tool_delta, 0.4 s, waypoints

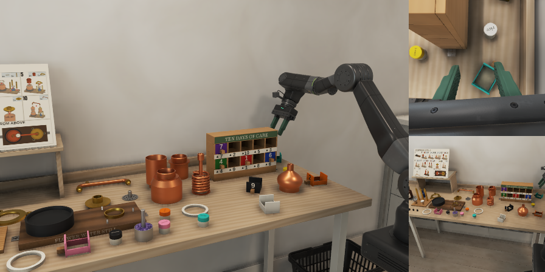R 324 355 1598, -44 86 -25, -50 0 87, 50. Base. Camera 506, 0 23 97, 100 0 0

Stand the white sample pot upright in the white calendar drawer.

R533535590499500501503 B500500500
